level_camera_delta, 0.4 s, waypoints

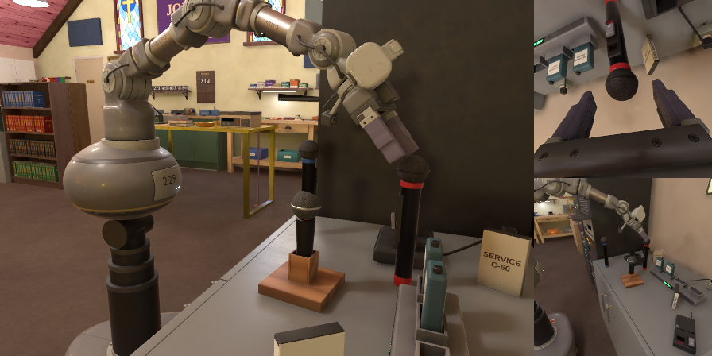R 233 77 613, 51 78 -37, 59 0 81, 78. Camera 233, 0 20 98, 100 -1 0

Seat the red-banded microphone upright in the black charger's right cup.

R523539482499500499500
